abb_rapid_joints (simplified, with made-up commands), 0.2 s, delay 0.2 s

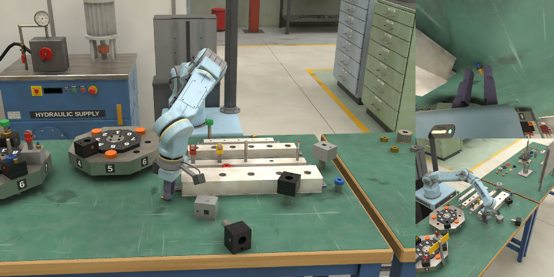R joints -14 65 -43 55 8 86 68, 731 -56 28, -4 -11 -99, 92 -39 1, 21. Torso joints 481. Base. Camera 1800 0 655, -92 4 -40, 5 100 0
MoveAbsJ [-13.6,64.9,-43.1,55.1,8.3,85.8,68.1], v10, fine, tool0;
g_MoveTo 20.7;
Set_torso [480.6];
Set_base [0.0,0.0,0.0];

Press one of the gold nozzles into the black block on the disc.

MoveAbsJ [-13.9,65.3,-42.8,57.1,9.5,83.6,68.6], v40, fine, tool0;
Set_base [0.0,0.1,0.0];
